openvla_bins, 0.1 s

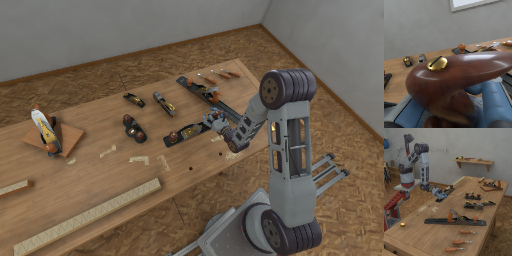R 90 -83 956, -51 -62 60, 85 -27 45, 0, tips 18 29 95, 18 21 147, -18 -8 114, -18 -15 147. Base. Camera 948, 11 -47 -87

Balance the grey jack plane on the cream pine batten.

111 135 122 128 128 128 0 128 128 128 128 128 128 128 128 128 128 128 128 128 128 128
